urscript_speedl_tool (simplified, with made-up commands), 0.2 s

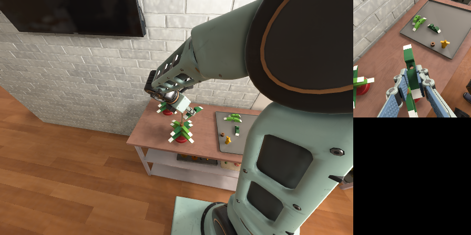R 72 411 456, 48 78 40, 64 0 -76, 20. Base. Camera 687, 0 71 71, 100 0 0

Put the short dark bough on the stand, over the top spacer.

speedl(in_tool([-0.070, -0.144, -0.089, 0.10, -0.03, -0.09]), a=5)
rq_move(255)
set_base([0.000, 0.000, 0.00])
